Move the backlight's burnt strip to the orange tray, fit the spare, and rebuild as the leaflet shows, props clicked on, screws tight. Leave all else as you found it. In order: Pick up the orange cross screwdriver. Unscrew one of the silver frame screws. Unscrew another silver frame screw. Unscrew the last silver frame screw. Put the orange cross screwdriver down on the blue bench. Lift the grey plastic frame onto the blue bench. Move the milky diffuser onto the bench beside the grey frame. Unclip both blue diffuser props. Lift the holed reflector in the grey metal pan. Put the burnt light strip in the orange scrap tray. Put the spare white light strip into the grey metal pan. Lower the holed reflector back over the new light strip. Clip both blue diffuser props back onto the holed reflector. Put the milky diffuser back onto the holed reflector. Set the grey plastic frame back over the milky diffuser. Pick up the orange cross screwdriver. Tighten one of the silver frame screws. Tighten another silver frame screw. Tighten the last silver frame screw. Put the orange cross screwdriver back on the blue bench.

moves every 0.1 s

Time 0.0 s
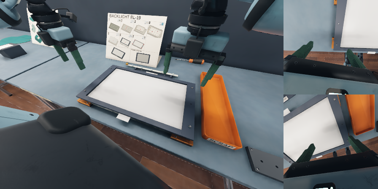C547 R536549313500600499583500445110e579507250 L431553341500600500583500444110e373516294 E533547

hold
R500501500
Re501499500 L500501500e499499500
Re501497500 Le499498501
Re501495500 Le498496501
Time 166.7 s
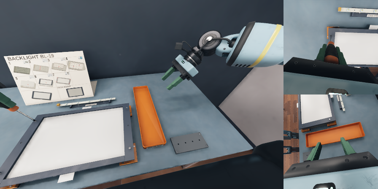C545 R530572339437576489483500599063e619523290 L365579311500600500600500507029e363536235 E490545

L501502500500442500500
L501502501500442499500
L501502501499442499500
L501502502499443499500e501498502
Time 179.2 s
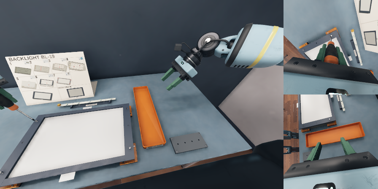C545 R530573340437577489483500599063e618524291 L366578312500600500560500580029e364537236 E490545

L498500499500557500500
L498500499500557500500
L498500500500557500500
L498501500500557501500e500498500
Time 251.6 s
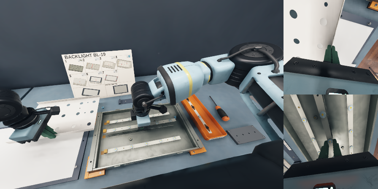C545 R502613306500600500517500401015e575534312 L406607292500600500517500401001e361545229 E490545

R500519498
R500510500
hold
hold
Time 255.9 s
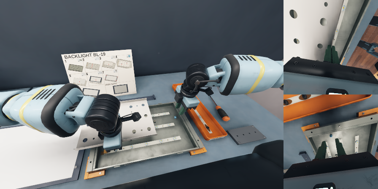C545 R552604323500600500517500401030e620532292 L481607285500600500517500401001e401546281 E490545

R499500500 L560499492
L560499491
L552505491
R500500500 L540513492
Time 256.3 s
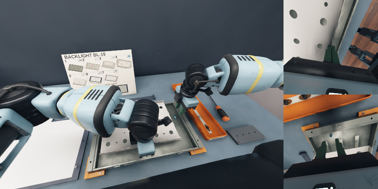C545 R551605323500600500517500401030e620532292 L503608282500600500517500401001e427548290 E490545

L524520494
L509521496
L501516498
hold
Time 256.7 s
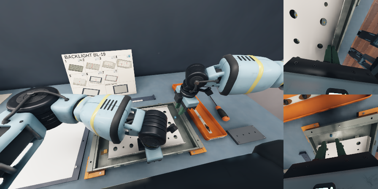C545 R552605323500600500517500401030e620532292 L510616279500600500517500401001e434554290 E490545

hold
hold
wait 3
L499502500
L499504500499500500500
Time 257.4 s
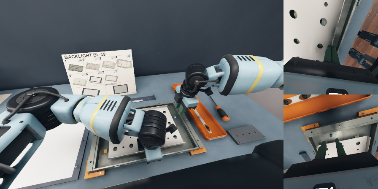C545 R551605323500600500517500401030e620532292 L509617279501600500517500401001e433554290 E490545

L499504500
L500504500
L500504500
L500503500
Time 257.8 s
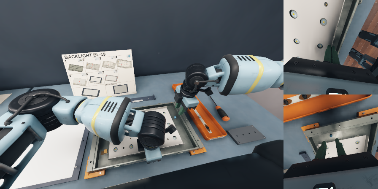C545 R551605323500600500517500401030e620532292 L509618279501600499517499401001e433555290 E490545

L500503500
L500503500
L500502500
L500502501
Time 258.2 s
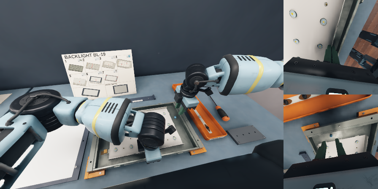C545 R551605323500600500517500401030e620532292 L509619279501600499517499401001e433556290 E490545

hold
hold
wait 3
L500500500500500500517
hold
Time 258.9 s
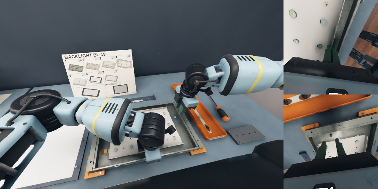C545 R551605323500600500517500401030e620532292 L509620280501600499517499401003e433556290 E490545

hold
hold
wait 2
L500494500e500493501
L500481500
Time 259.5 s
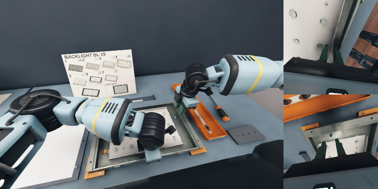C545 R551605323500600500517500401030e620532292 L509619279500600499517499401018e433555290 E490545

L496471504500496500500
L487469511500488500500
L478476519500480500500
L471489525500473500500
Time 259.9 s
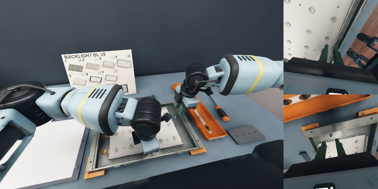C545 R551604323500600500517500401030e620532292 L504607284501600500533500406018e427549290 E490545

L468498528500469500500
L468501529500469500500
L468501530500469500500e472497491
L467501530500468500500
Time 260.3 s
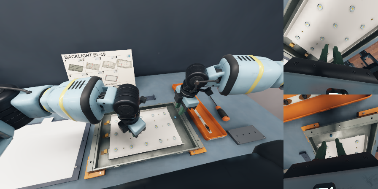C545 R551605323500600500517500401030e620532292 L490607297501600500572499431018e413548286 E490545

L467501529500469500500
L467501529500469500500
L468500529500469500500
L468500530500469500500
